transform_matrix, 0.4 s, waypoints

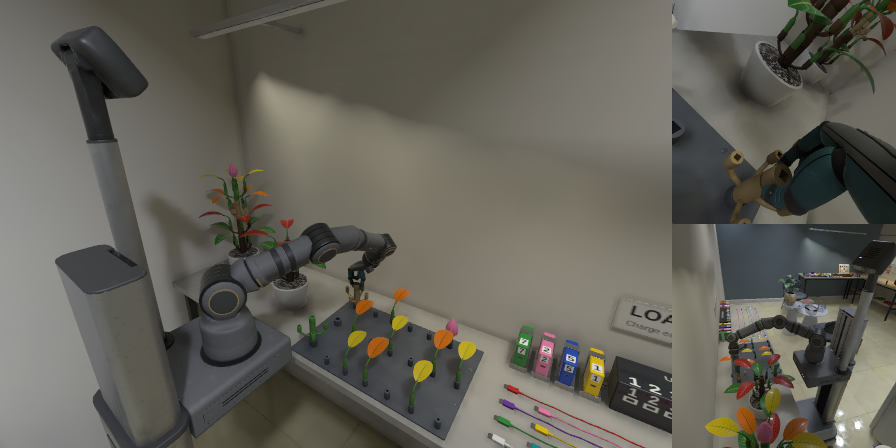R 567 -36 101, 0 0 -100, 0 100 0, 8, tips 13 23 104, 14 51 105, 5 37 59. Base. Camera -283 -624 715, 74 59 -34, 62 -78 -2
matrix: -1.000 0.001 -0.001 0.567 0.001 1.000 0.004 -0.036 0.001 0.004 -1.000 0.101; gripper: 0.008; thumb: 0.013 0.023 0.104; index: 0.014 0.051 0.105; middle: 0.005 0.037 0.059
base: 0.000 0.000 0.000

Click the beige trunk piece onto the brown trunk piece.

matrix: -1.000 0.001 -0.001 0.566 0.001 1.000 0.004 -0.035 0.001 0.004 -1.000 0.141; gripper: 0.000; thumb: 0.015 0.039 0.099; index: 0.016 0.036 0.100; middle: 0.005 0.037 0.055
